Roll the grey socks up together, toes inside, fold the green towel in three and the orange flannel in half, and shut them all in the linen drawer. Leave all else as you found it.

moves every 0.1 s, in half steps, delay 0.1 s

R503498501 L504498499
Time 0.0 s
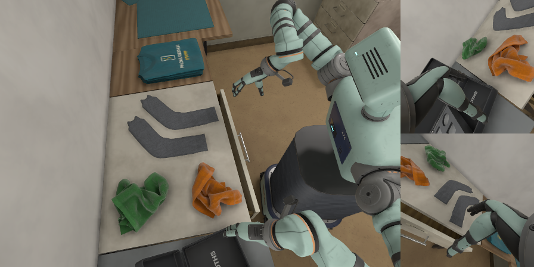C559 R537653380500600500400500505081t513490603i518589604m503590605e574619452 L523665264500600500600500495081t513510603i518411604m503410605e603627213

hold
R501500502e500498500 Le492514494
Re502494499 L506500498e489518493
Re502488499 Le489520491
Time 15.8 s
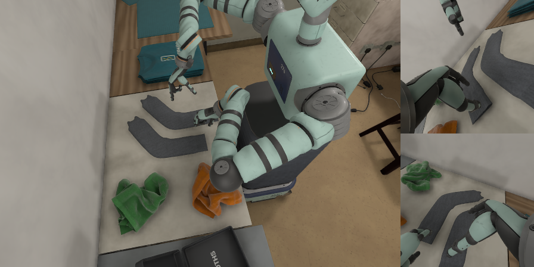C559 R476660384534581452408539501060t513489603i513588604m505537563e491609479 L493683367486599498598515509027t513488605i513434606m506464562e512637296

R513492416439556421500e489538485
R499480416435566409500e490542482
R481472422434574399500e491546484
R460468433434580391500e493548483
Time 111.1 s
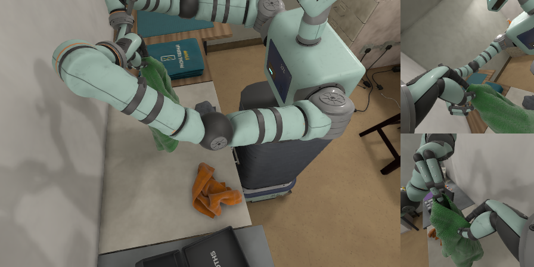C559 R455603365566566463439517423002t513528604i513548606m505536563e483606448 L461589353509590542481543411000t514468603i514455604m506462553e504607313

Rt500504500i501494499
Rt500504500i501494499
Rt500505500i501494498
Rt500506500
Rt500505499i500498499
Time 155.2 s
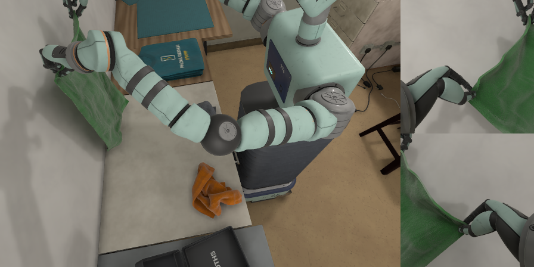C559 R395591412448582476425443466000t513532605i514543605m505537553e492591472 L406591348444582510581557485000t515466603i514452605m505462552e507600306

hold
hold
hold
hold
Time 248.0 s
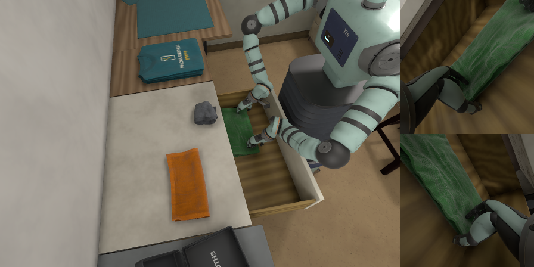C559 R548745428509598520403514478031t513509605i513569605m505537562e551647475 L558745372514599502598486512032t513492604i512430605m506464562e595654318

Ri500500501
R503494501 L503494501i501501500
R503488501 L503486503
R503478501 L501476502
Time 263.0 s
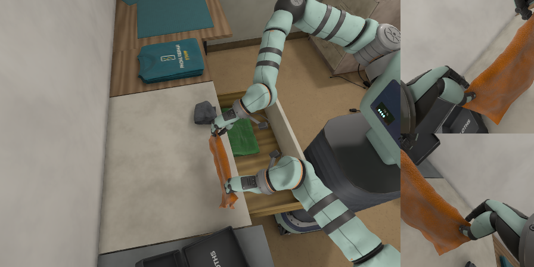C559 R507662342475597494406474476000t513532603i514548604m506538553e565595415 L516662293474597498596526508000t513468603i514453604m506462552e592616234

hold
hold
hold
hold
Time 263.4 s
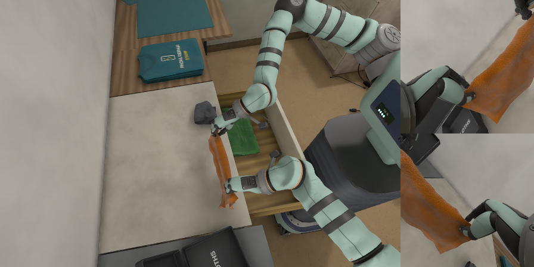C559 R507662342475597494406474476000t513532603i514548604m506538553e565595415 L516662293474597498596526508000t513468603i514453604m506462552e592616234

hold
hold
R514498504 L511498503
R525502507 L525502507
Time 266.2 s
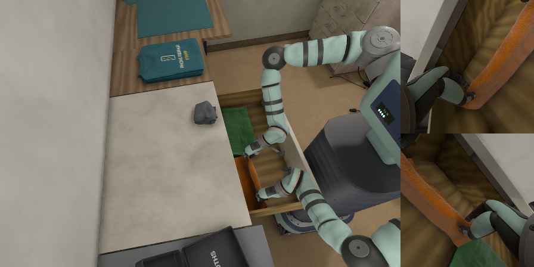C559 R547735352498600500402498478000t513532603i514548604m506538553e563638409 L555735302500598483599502512000t513468603i514453604m506462552e592653250

R540534506503500484500 L540534506503500484500
R537534505502500487500 L540534506502500487500
R535532506503500489500 L533530506501500489500
R529526505501500491500e503516491 L529526505501500491500
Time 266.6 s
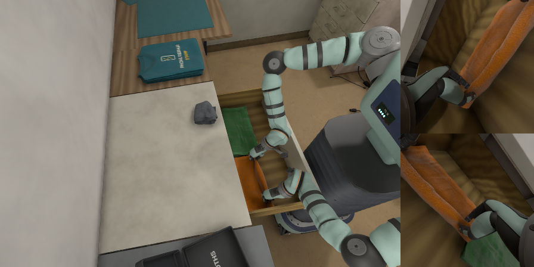C559 R555743353510600502403510478000t513532603i514548604m506538553e564642408 L564743304511598484599491512000t513469603i514453604m506462552e594657251

R520518504502500493500 L520518504500500494500
R513510502 L513510502501500496500
R508502499 L508504499
hold
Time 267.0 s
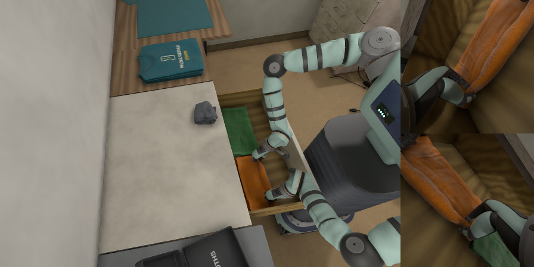C559 R559747354514599503403514479000t513532603i514548604m506538553e565645407 L568747304516598485598486512000t513469603i514453604m506462552e596660252

Li501509497
R501498502
hold
Rt500503499i500497499m500500502 Lt500495499i500503499m500500502
Rt500492501i500508501m500499506 Lt499507501i499491501m500501505
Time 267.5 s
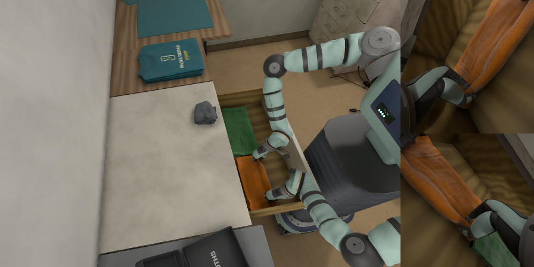C559 R559747354514599503403514479000t513532603i514548604m506538553e565646407 L568747304516598485598486512000t513469603i514454604m506462552e596660252

Rt499484502i499515502 Lt500515501i499484501m500502507
Rt499483501i499516501m500499507 Lt500516501i499483501m499501507
Rt499488501i499514501 Lt500512500i499485500
R502498499t500495500i499511500m499500504 Lt500505500i500489500m500500503
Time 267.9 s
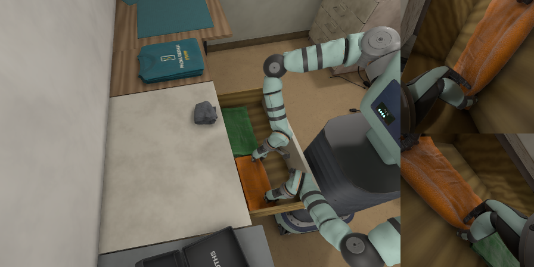C559 R559747354514599503403514479015t513520604i513558605m506536559e565645407 L568747304516598485598486512015t513480605i513442605m506464559e596660252

Ri500508500 Li500492500m500500502
Li500494500
hold
Ri500502500 Li500498501
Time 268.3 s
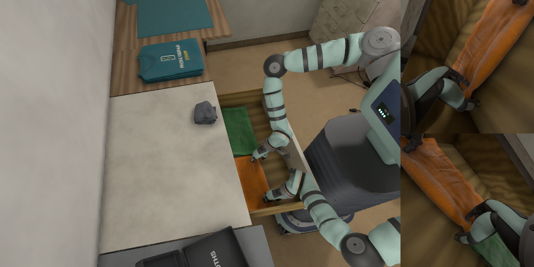C559 R559747354513599503403514479024t512515604i513567605m505536563e565645407 L568747304515598485598486512025t513485605i513433605m505464562e596660252

Ri500501501 Li500499501
Ri500500501 L503498501i500500501
R504498501 L504498501i500501501
Ri500499500 L506500500i500502500
R506500500 Li500503500e495496504
Ri500498500 L506500500i501504500
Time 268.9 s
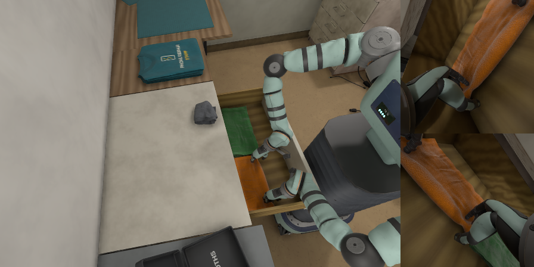C559 R560747354513599503403514479025t512515604i513567606m505536563e565646407 L568747304515598485598487512025t513485605i512432606m505464562e596660252

R506500500i500498500
R507498502i500497500 L506500500i501504500
R507498502 L506500500
R506500500i500497500 L506500500i500503499
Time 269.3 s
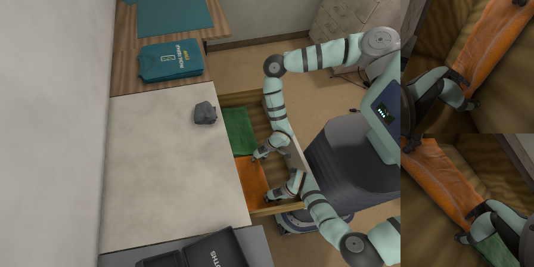C559 R560747354513599503403514479024t512515604i513566606m505536563e565646407 L569747305515598485598487512024t513485605i513435606m505464562e595660252

Ri500497500
R504500501i500497500 L504498501
L504498501i500501500
R504498501i500497500 L504498499
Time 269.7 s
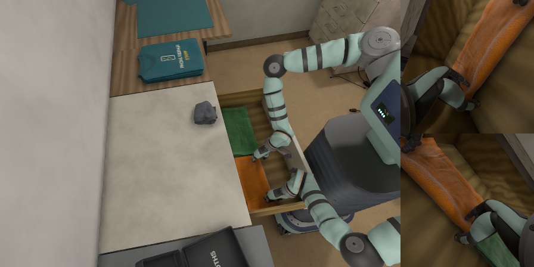C559 R561747354513599503403514479023t512515604i513564606m505536563e565646407 L569747305515598485598486512022t513485605i513437605m505464562e596660252

R504492501 L504490499
R503482501 L502482499
R502468499 L502468499
R502454499i500501500e491466505 L502454499500502500500i500499500
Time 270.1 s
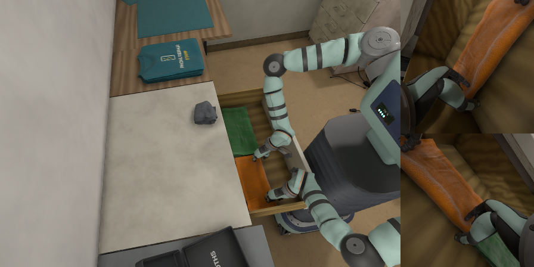C559 R561745354513599503403514479022t512515604i513562606m505536563e565645408 L570745305515598485598486512022t513485605i513438605m505464562e595659251

R499440504499500504500e489456512 L500442500501502504500
R495428506498500507500t500499500i500503500e492450519 L497430499504504505500
R490420509497502511500t500493500i500508500e494448527 L495422497505508509500
R485412513497504516500t500487500i500513500e497446530 L494418495508510512500
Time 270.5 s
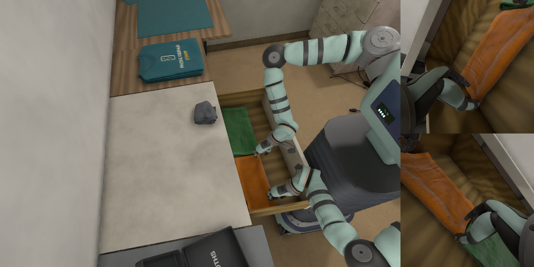C559 R561733355511599502403511478023t512515604i513563606m505536563e563636411 L569733304513598486599488509022t513485605i513437605m505464562e594653247

R484410516497504518500t500483500i500517500e500446534 L492414494509510514500
R483408518498504520500t500485500i500515500e505446534 L490412495511512513500
R481406519496504520500e509446535 L492414494511514513500
R479410519496504520500e512446536 L492416494511516513500
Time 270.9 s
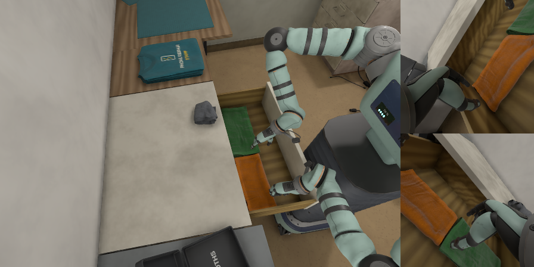C559 R556713358498600500402498481048t512499605i513581606m505536563e564624419 L567715304502600492600498501022t513485605i513437605m505464562e594642238

R471420526497504518500e517448539 L490426495510518512500
R460432534498504513500e522446543 L490436495509520508500
R448448542499504509500 L491450497505524503500
R438460549499504504500 L489464497502526499500
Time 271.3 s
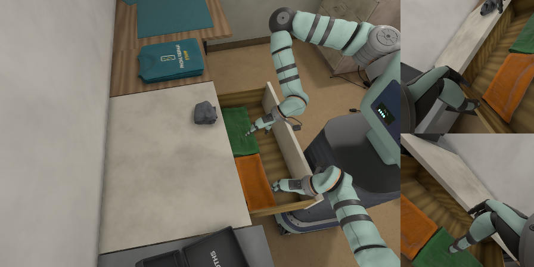C559 R549696364485599497403485484054t512494605i513585605m505536563e567612428 L564698303493600500599507487023t513485605i513437605m505464562e597630230

R433468555501504502500 L487472498499528498500
R430472558501504502500 L489476497499528496500
R428474558500504500500e525472526 L489478497499530496500
R428474557500504500500e519474515 L489476497499530496500
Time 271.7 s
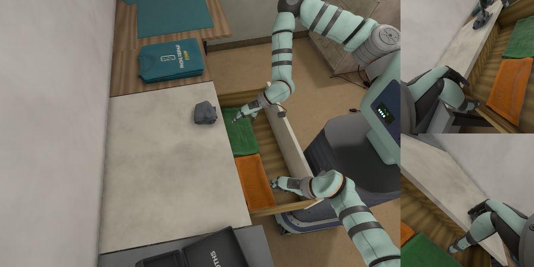C559 R534689376483599498402483487054t512494605i513585605m505536563e575604438 L561692302495600502594505467023t513485605i513437605m505464562e599621226

R428474557501506502500 L489476497499530496500
R430472556 L489476497499528496500
R436476550500504500500 L491480497499526496500e498458507
R448480542500504500500 L494482500499522496500
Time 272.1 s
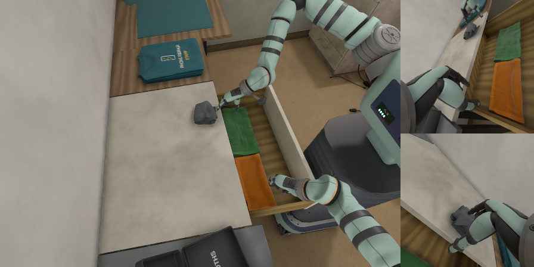C559 R517684388483598498402483490054t512494605i513585605m505536563e579599442 L558687302498600501584502446023t513485605i513437605m505464562e600613224

R464484530 L496486499497516499500
R476486518501502502500 L497488499498510501500
R490492507 L499492498500504500500
hold
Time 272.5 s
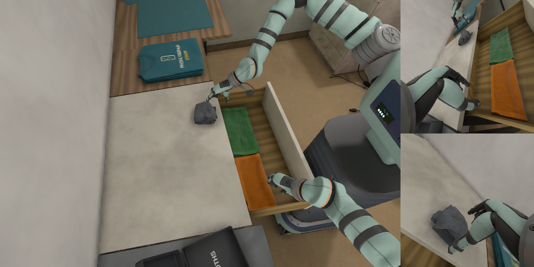C559 R508681395483599498402483492054t512494605i513585605m505536563e580598442 L557685302499600500576501435023t513485605i513437605m505464562e600606226

R502496499
hold
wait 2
L504498499
L506500498
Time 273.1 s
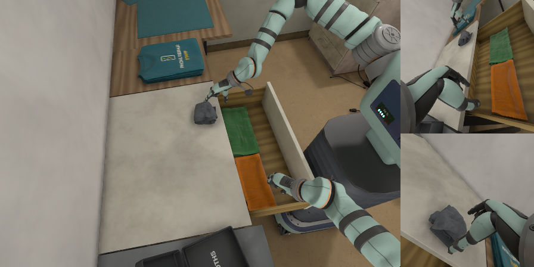C559 R508681396483598498402482492054t512494605i513585605m505536563e580598442 L557685302500600500576500435023t513485605i513437605m505464562e600606226

hold
hold
hold
R500504500t500505500i500495500
R496512499t500504501i500496501m500500499
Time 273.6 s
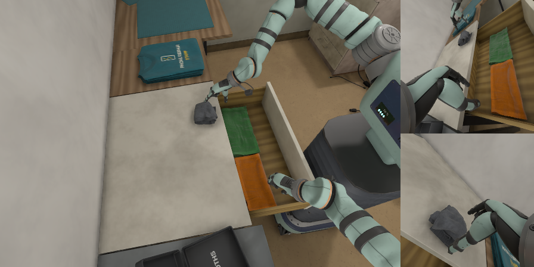C559 R508681396483598498402482492054t512494605i513585605m505536563e580598442 L557685301500600500576501435023t513485605i513437605m505464562e600606225

R487520498500502500500t500501500i500499500
R482530497500504500500t501500500i500499500e474518477
R481538500500504500500t500506501i500493501
R483540499500504500500t500502500i500498500m500500501
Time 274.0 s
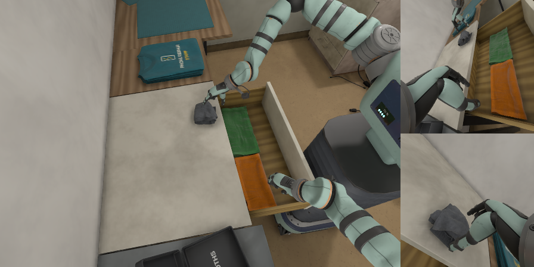C559 R505686395483599499402483494049t513497605i513581606m505536562e577601439 L557685301500600500576500435023t513485605i513437605m505464562e600606226

R489540499t500503500i500497500m501500500
R496536499t500497499i500503499
R498530501501500502500t500499500i500501500
R502524499t500506500i500494500m500500498
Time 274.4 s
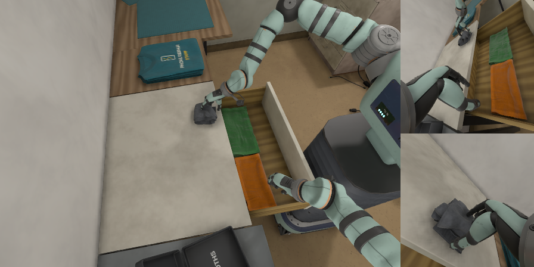C559 R501695395483599499402483495044t513500605i513577606m505536562e573607436 L557685301500600500576500435023t513485605i513437605m505464562e600606226

R502516499t500501500i500499500m499500500
R502508499t500504500i500495500m500500499
R502504499t500497500i500501500m500500501
R500500500t500499499
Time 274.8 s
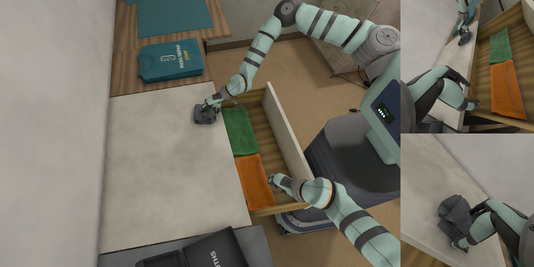C559 R501700395482598499402482495042t513502605i513577606m505536561e572611436 L557685301500600500576501435023t513485605i513437605m505464562e600606226

R498498501t500501500i500498500
R496498499t500507500i501492500m500500499
R496500499t500513500i501487500m500500497
R494500500t500513500i501487500
